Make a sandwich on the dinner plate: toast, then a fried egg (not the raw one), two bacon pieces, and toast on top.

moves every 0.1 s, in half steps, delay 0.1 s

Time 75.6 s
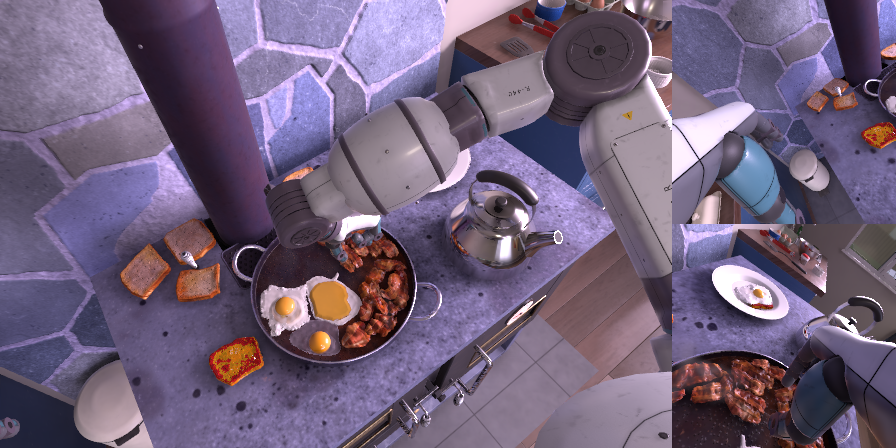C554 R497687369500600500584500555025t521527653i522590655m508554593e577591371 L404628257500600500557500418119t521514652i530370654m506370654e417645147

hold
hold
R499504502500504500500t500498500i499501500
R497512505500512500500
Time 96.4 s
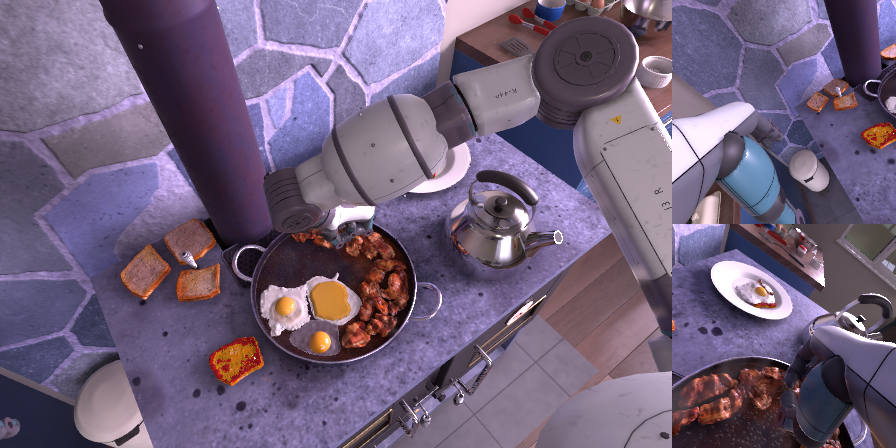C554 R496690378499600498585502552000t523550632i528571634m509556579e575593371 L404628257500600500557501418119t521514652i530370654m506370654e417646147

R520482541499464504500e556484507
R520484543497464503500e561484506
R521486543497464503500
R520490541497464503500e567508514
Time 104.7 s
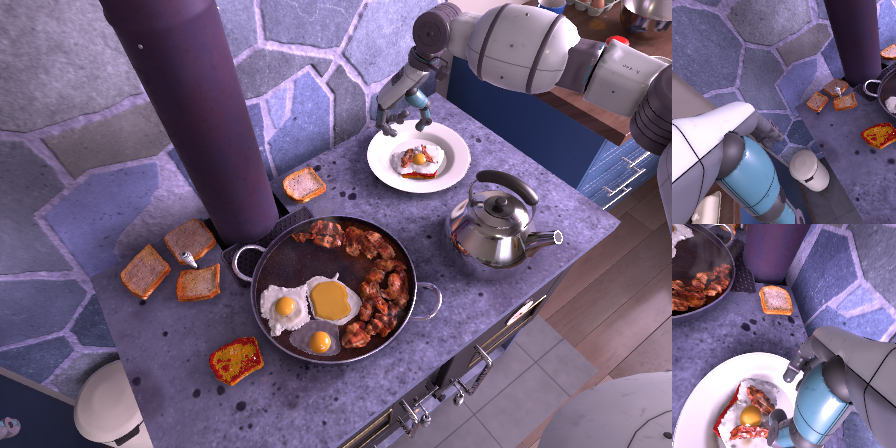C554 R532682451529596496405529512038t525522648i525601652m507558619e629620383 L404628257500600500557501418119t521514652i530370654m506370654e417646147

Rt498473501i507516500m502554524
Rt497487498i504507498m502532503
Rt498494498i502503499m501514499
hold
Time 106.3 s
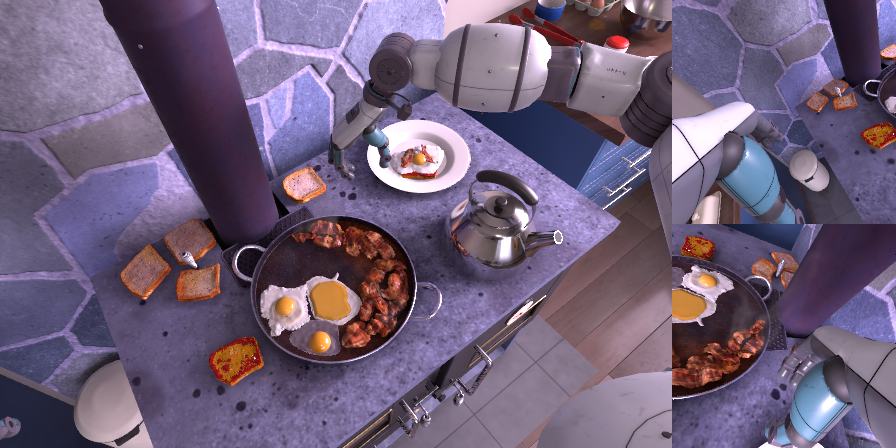C554 R504678416524597502403524496056t522520653i533596655m509595654e622615383 L404628257500600500557501418119t521514652i530370654m506370654e417646147

R431500417498490506500t500509500i500489500m500495500e462496502
R433500418499490504500t500509500i500494500m500495500e458494501
R434502416499488504500t500499500i500498500m500499500e454492500
R433500418498488506500t500506499i500495499m500493499e452494500
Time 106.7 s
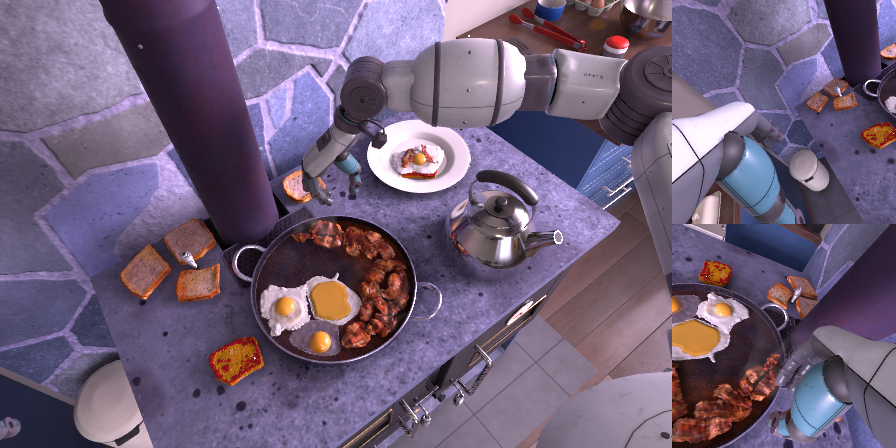C554 R488678398521598503403522487035t522530653i533585655m509586654e614613383 L404628257500600500557500418119t521514652i530370654m506370654e417646147

R433500418498488506500t500501500i500498500m500498500e449494499
R433500418499490504500m500499500
R434500416499490504500t501511498i500495499m500496499
R431500417497488505500t500501500i500501500m500501500e439498494
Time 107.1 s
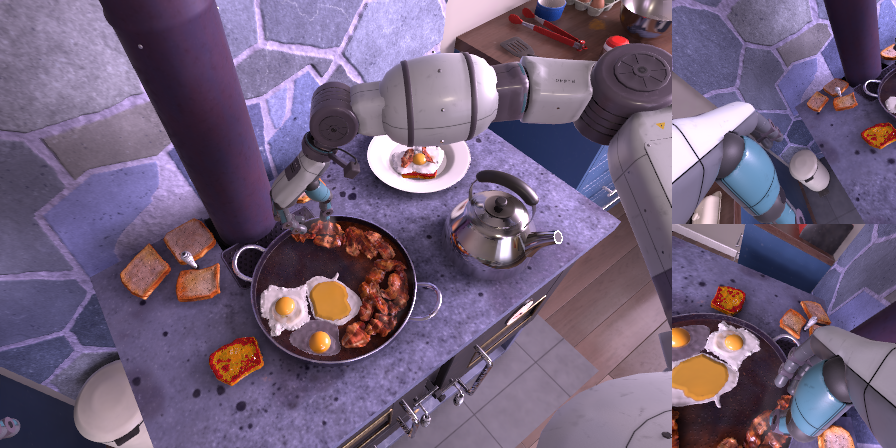C554 R474678380518598505404519479031t522531653i533583655m509583654e602611382 L404628257500600500557500418119t521514652i530370654m506370654e417645147

R431498419497488505500i500501500e438496492
R433500418499488504500e437496489
R433502418499488504500e433502488
R433500418498488506500e431502486
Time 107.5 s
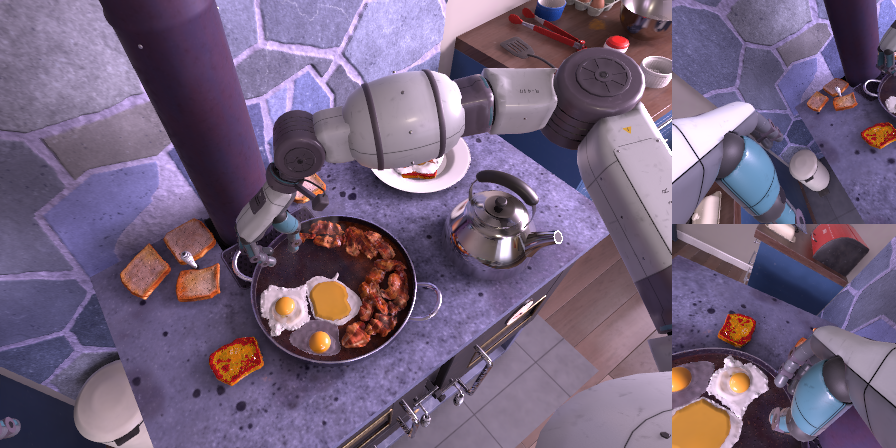C554 R458679361515599505406516470030t521533653i533583655m509583654e588611380 L404628257500600500557500418119t521514652i530370654m506370654e417645147

R433500418498488506500e434504484
R433504418498488506500e429506481
R433506418498486506500e427508478
R433510418497488503500e426508474
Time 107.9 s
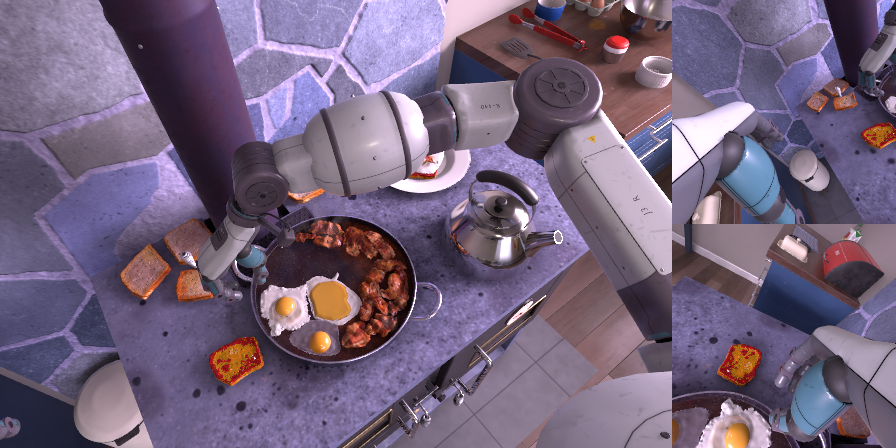C554 R443679343511599505409513461030t521533653i533583655m509584654e572611377 L404628257500600500557500418119t521514652i530370654m506370654e417645147

R433510420499490504500e427510472
R437518425499492504500e431512471
R445520435499492504500e441514474
R462524450499494504500e457520482
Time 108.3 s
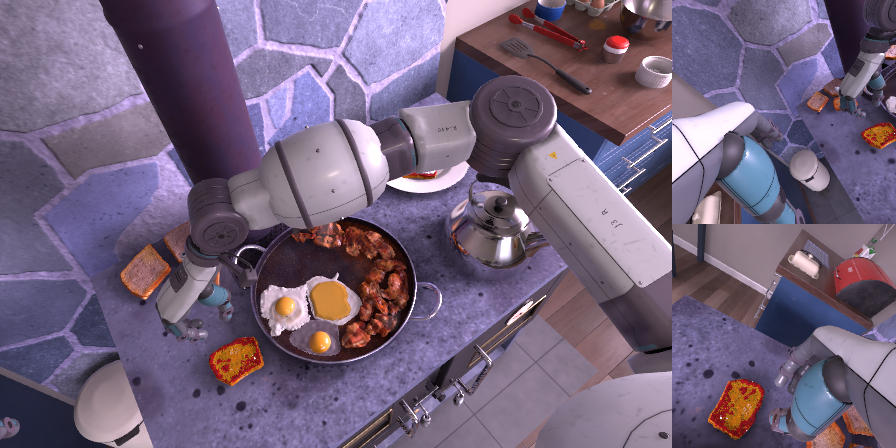C554 R429682326509599505412510454030t521533653i533583655m509584654e556613370 L404628257500600500557500418119t521514652i530370654m506370654e417645147

R473514468499496504500e474514489
R488512484e487510494
Re498504499
hold
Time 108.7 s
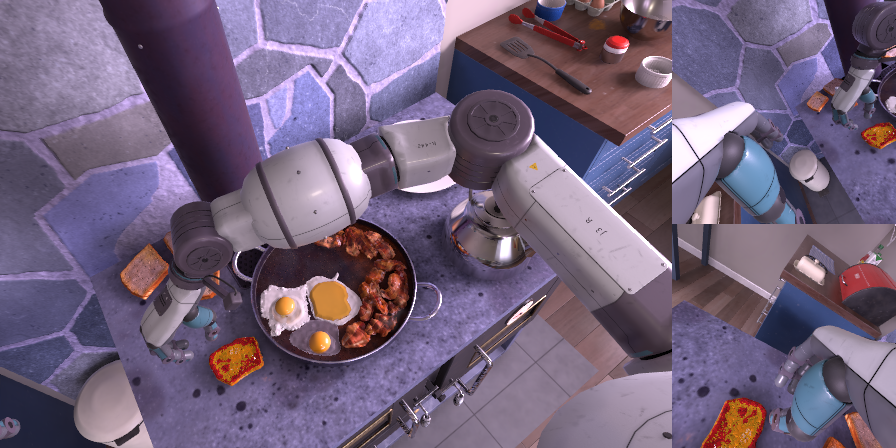C554 R424685320508600504413509452030t521533653i533583655m509584654e548616367 L404628257500600500557500418119t521514652i530370654m506370654e417646147

hold
hold
hold
R502508499500496500500
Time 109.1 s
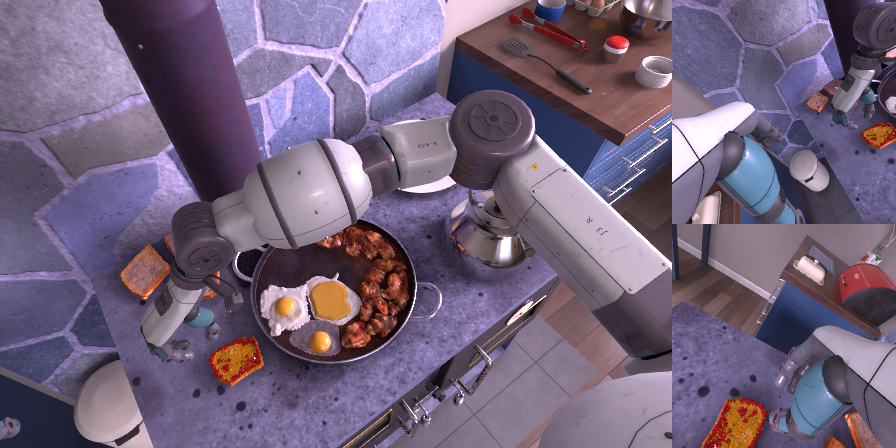C554 R424685320508600504413509452030t521533653i533583655m509584654e549617367 L404628257500600500557501418119t521514652i530370654m506370654e417646147

R509528490500492500500
R514546485500488500500
R514556485500486500500
R514560487498488499500
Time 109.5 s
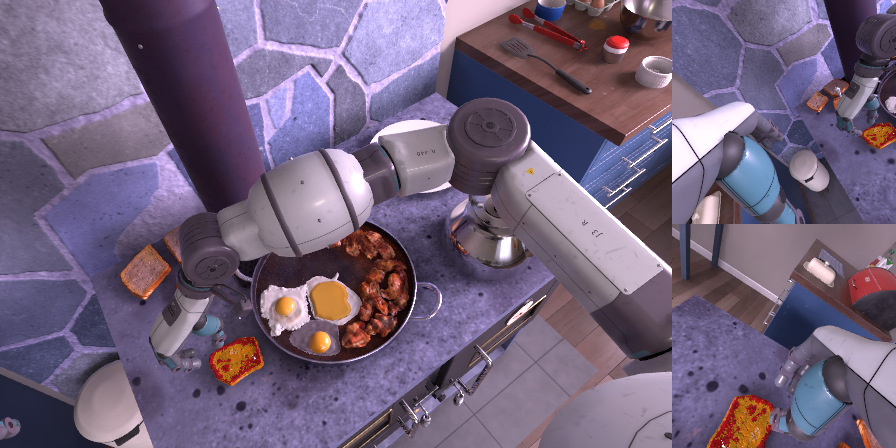C554 R426692318507600505416509446030t521533653i533583655m509584654e549621368 L404628257500600500557501418119t521514652i530370654m506370654e417646147

R509554490
R505546495500498500500
R502538499
R502532501
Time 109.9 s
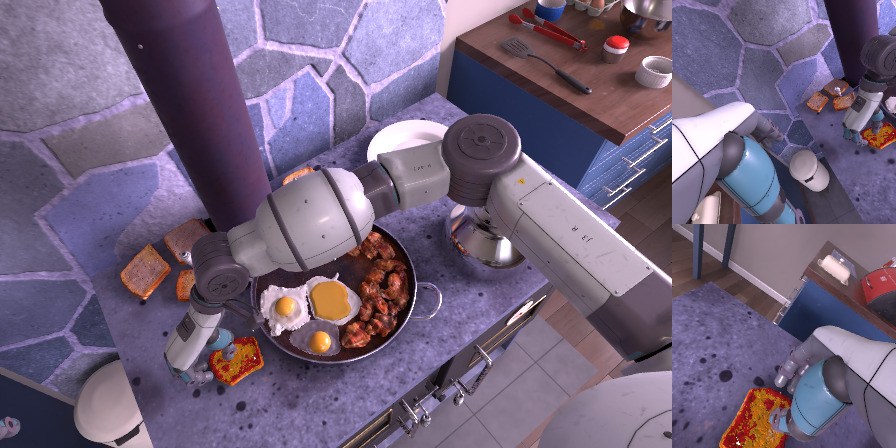C554 R428703316507600505419509442030t521533653i533583655m509584654e549629369 L404628257500600500557501418119t521514652i530370654m506370654e417646147

R502522501
R502516501
R500510500
hold
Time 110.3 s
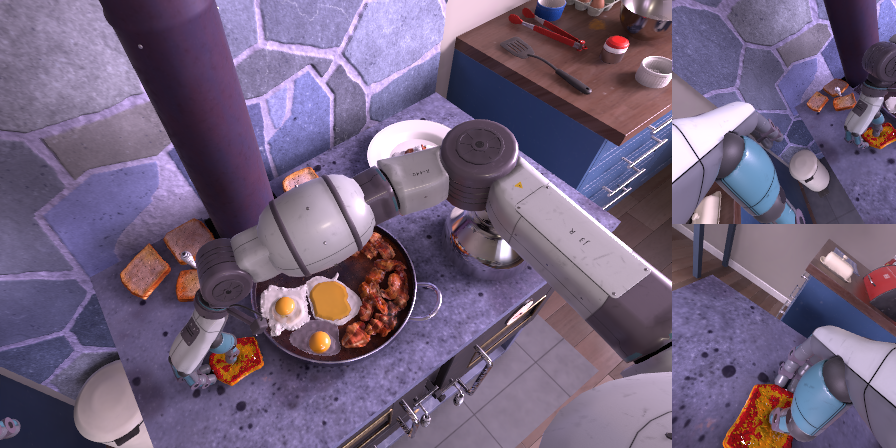C554 R428707316507600505419509442030t521533653i533582654m509584654e549632369 L404628257500600500557501418119t521514652i530370654m506370654e417646147

hold
R501510502t500502500i500498500m500498500
R501512502t500504500i500496500m500496500
hold
Rt500504500i500496500m500496500
Rt500504500i500495500m500495500
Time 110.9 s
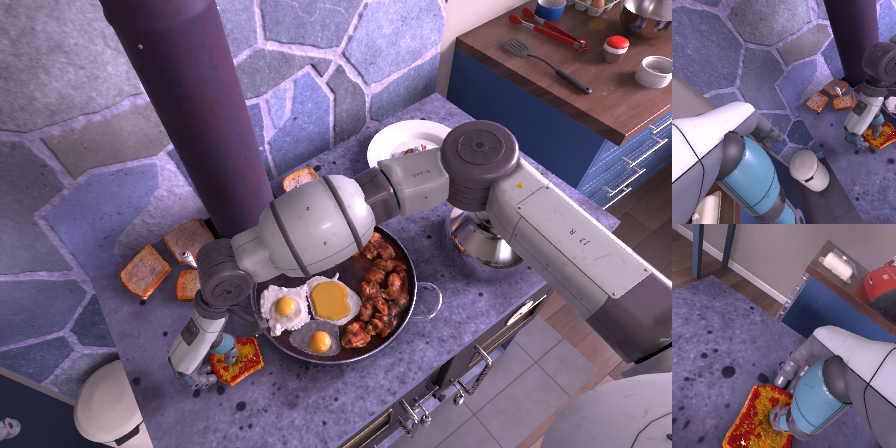C554 R428707316507600504419508442026t521535653i533581655m509580654e549632369 L404628257500600500557501418119t521514652i530370654m506370654e417646147

Rt500505500i500495500
Rt500505500i500494500m500495500
R501512502t500506500i500493500m500495500
Rt500507500i500493500m500495500
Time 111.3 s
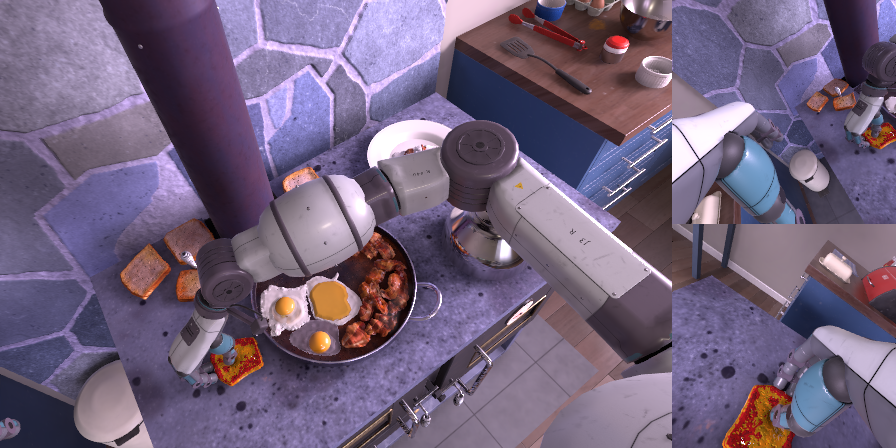C554 R428707316506600504419508442020t521537654i534578655m509576655e549632369 L404628257500600500557501418119t521514652i530370654m506370654e417646147

Rt500502499i500492499m500494499
R503512503i500491499m500494500
Ri500491499m500494500
Ri500492499m500494499
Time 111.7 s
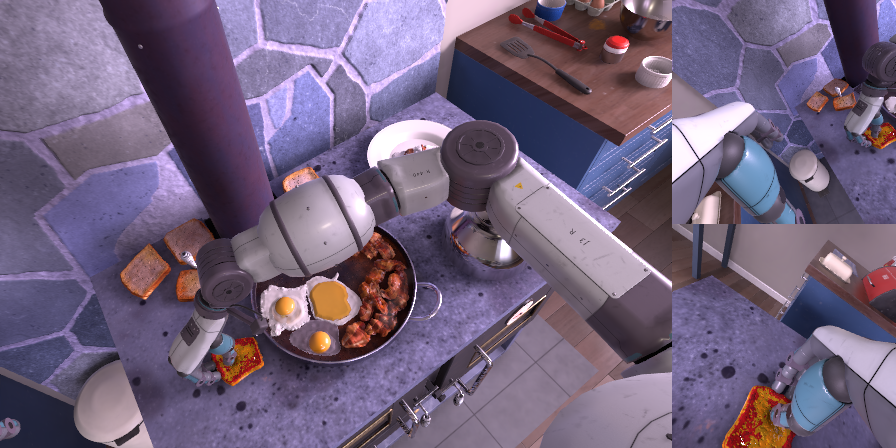C554 R428707316507600504419508442014t521537654i534571655m509571655e549632369 L404628257500600500557501418119t521514652i530370654m506370654e417646147

Ri499492499m500493499
Rt500502500i499492499m500493499
hold
Rt500505499i499496498m500497498
